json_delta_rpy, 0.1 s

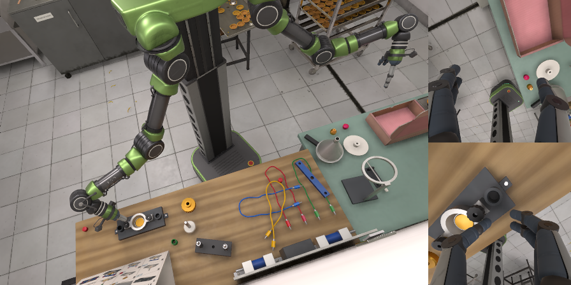R 209 -725 918, 0 1 -100, -82 -58 0, 31, tips 0 -23 145, 12 26 147, -12 25 147. L 457 701 1070, 4 4 -100, 69 -73 0, 126, tips 0 75 145, 12 -74 147, -12 -74 147. Base. Camera 747 -428 2047, -45 22 -87, 58 81 -10

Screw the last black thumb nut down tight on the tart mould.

{"right": {"grip": 0.35, "thumb": {"thumb_x": 0.0, "thumb_y": -1.2, "thumb_z": 0.4}}, "left": {"position": {"x": -0.3, "y": -0.1, "z": 0.2}}}
